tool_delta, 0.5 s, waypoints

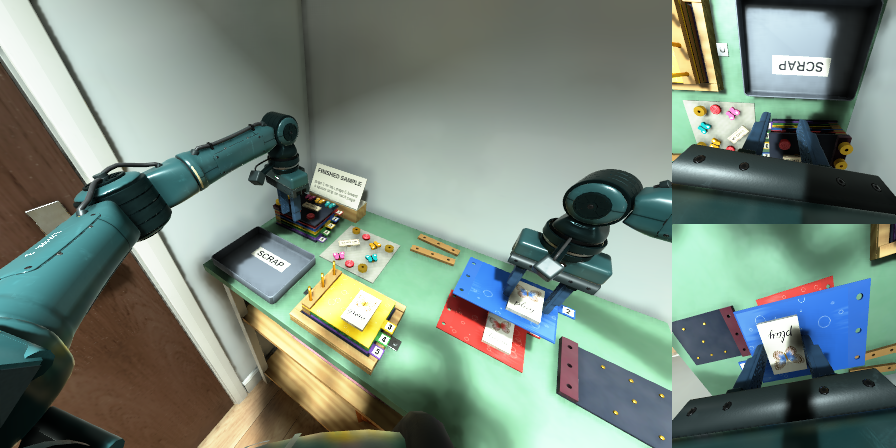R 344 380 280, 1 100 0, -79 1 62, 49. L -116 373 535, 0 100 -1, -70 1 71, 38. Base. Camera 1307, 0 61 79, 100 0 0

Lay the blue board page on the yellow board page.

R619656497498500495488 L500500500 B500500500
